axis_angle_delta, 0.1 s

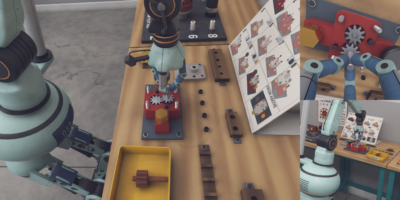R 406 6 917, 0 2 -100, 12 99 2, 5, tips 0 -10 146, 9 5 146, -10 6 146. Base. Camera 467 -460 1359, -16 67 -72, 98 17 -7

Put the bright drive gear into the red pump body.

position: 0.0 0.0 -0.5; rotation: 0.01 -1.00 0.03 0.1; gripper: 1.4; thumb: 0.0 2.0 -1.2; index: -2.5 -1.4 -1.9; middle: 2.5 -1.5 -1.9
base: 0.0 0.0 0.0
